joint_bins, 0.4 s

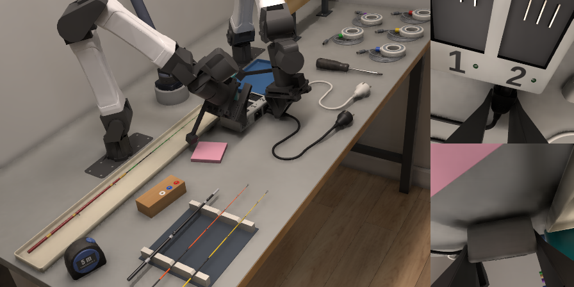R joints 35 -9 144 9 57 -38, 265 -68 826, 8 73 -68, -99 11 0, 70. L joints 42 31 89 52 96 37, 351 26 816, 18 -3 -98, 7 100 -1, 23. Camera 983 -1038 1555, -53 65 -55, 82 56 -12

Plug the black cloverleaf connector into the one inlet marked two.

128 128 128 128 128 128 202 129 126 132 126 129 129 45
